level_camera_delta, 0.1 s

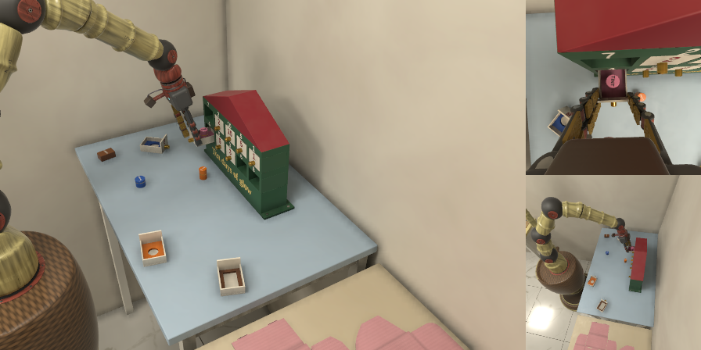R -205 767 1271, 22 97 13, 50 1 -86, 55. Base. Camera 881, 1 59 81, 100 -1 0

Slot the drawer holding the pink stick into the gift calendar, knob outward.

R518502511500500499497 B500500500
